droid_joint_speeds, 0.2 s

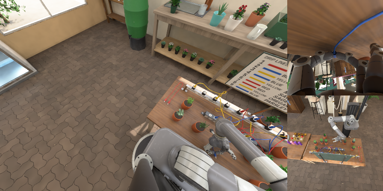R joints 87 86 64 133 122 -130 -25, 277 -258 19, -39 -42 -82, 54 -82 17, 7, tips 0 -18 158, 30 110 168, 0 13 161, -30 110 168. Torso joints 746. Base. Head 35 61. Camera -6 194 858, 40 28 -87, 57 -82 0

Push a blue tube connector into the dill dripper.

[0.19, -0.18, 0.34, 0.13, 0.26, 0.05, -0.06, 1.00, 0.000, -0.015, 0.011, 0.000, -0.022, 0.016, 0.000, 0.024, 0.017, 0.000, -0.023, 0.017, 0.010, 0.000, 0.000, 0.00, 0.00, 0.00]
